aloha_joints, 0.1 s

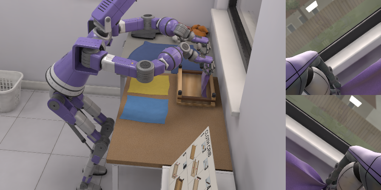R joints 116 20 -79 77 31 -65 64, 740 -42 193, 40 0 -91, 91 -1 40, 0, tips 14 31 123, 23 44 124, 7 45 124, -10 43 55. L joints 121 39 -83 87 40 -59 59, 724 158 213, 40 0 -92, -92 1 -40, 0, tips 16 -32 123, 23 -46 124, 6 -44 123, -11 -44 56. Torso joints 367. Base. Camera 502 -1955 1209, -7 84 -53, 99 10 3
[2.110, 0.683, -1.444, 1.522, 0.706, -1.024, 1.030, 0.00, 0.016, -0.032, 0.123, 0.023, -0.046, 0.124, 0.006, -0.044, 0.123, -0.011, -0.044, 0.056, 2.030, 0.356, -1.377, 1.337, 0.542, -1.139, 1.121, 0.00, 0.014, 0.031, 0.123, 0.023, 0.044, 0.124, 0.007, 0.045, 0.124, -0.010, 0.043, 0.055, 0.367, 0.000, 0.000, 0.000]

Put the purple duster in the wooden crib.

[2.094, 0.705, -1.444, 1.567, 0.722, -1.051, 1.039, 0.00, 0.017, -0.044, 0.120, 0.022, -0.041, 0.122, 0.006, -0.041, 0.122, -0.010, -0.044, 0.056, 2.010, 0.379, -1.374, 1.391, 0.556, -1.164, 1.128, 0.00, 0.016, 0.044, 0.120, 0.021, 0.040, 0.122, 0.006, 0.040, 0.121, -0.010, 0.042, 0.056, 0.367, 0.000, 0.000, 0.000]
